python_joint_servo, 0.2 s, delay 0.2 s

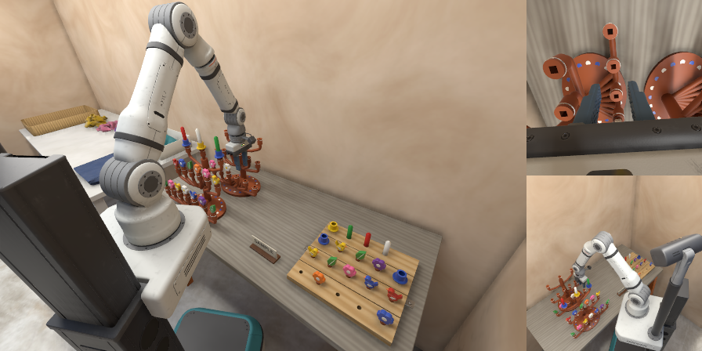R joints 15 34 117 1 29 102, 516 -121 161, 1 0 -100, -88 47 -1, 34. Torso joints 594. Base. Camera -350 -426 667, 82 20 -53, 19 -98 -8
arm.servo_j([0.262, 0.593, 2.035, 0.010, 0.505, 1.786])
arm.gripper.move(0.034)
torso.move(0.594)
base.move(0.000, 0.000, 0.000)

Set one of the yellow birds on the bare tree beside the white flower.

arm.servo_j([0.466, 0.580, 2.138, 0.004, 0.416, 1.587])
